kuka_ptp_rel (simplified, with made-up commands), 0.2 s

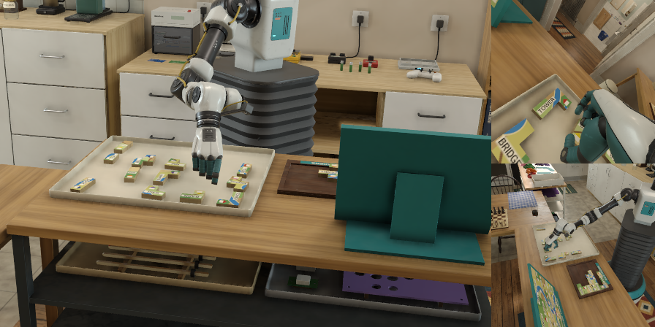R joints 28 45 74 27 -68 26, 513 -600 48, 0 1 -100, 82 -58 -1, 23, tips 16 20 106, 17 74 108, 6 44 74, -10 40 66, -22 39 59. Torso joints 282. Base. Camera 1817 -1572 708, -72 60 -35, 63 78 3

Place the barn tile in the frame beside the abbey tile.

PTP_REL {A1 2.20, A2 0.83, A3 -7.20, A4 -2.07, A5 2.49, A6 2.70}
GRIP(23.5)
